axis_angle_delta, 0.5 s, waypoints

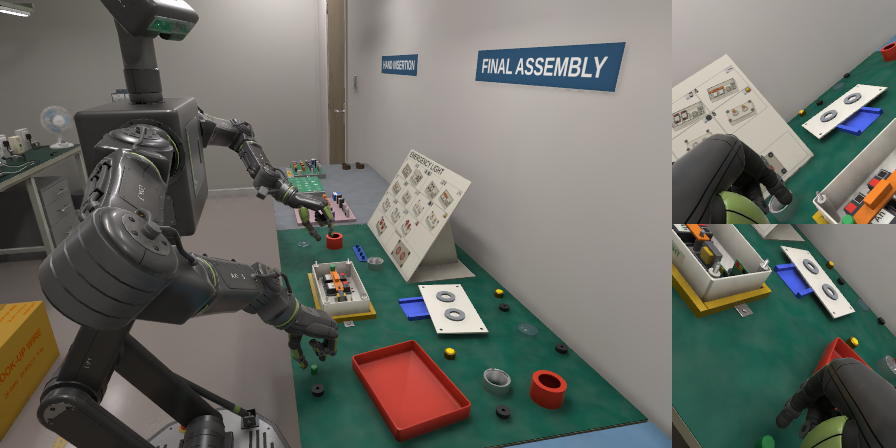R 304 -268 35, 0 0 -100, 94 33 0, 13, tips 15 26 124, 15 66 125, 6 43 74, -10 40 66, -21 39 60. L 390 134 119, 30 -26 -92, -87 33 -38, 11, tips 15 -29 124, 15 -65 125, 7 -43 74, -10 -40 66, -21 -39 60. Base. Camera 233 -902 564, 17 91 -37, 98 -19 -1

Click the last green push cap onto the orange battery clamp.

right position: 0.0 0.0 -1.9; gripper: 1.3; thumb: 0.1 0.0 0.0; index: 0.0 0.0 0.0; middle: 0.0 0.0 -0.1; ring: 0.0 0.0 0.0; little: 0.0 0.0 0.0
left position: 0.0 0.0 0.0; rotation: -0.30 0.56 0.77 0.2; gripper: 1.0; thumb: 0.0 0.0 0.0; index: 0.0 0.0 0.0; middle: 0.0 0.0 0.0; ring: 0.0 0.0 0.0; little: 0.0 0.0 0.0
base: 0.0 0.0 0.0
